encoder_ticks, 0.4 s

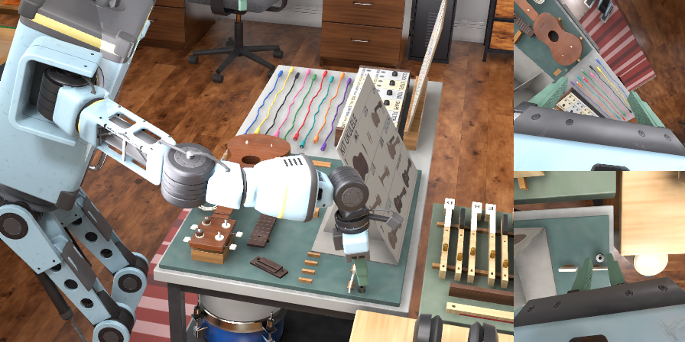R joints 95 38 -76 51 -106 72 14, 671 -402 854, 21 -1 -98, -3 -100 0, 26. L joints 151 58 -90 114 123 -110 87, 366 282 1210, 0 0 -100, -42 91 0, 110. Torso joints 439. Base. Camera 494 -1782 1878, -3 87 -49, 100 4 1
3135,2483,1185,2630,846,2867,2212,26,3765,2713,1026,3351,3447,794,3040,110,439,0,0,2048

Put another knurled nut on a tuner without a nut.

3117,2470,1183,2605,844,2843,2202,26,3765,2714,1026,3351,3447,794,3040,110,439,0,0,2048
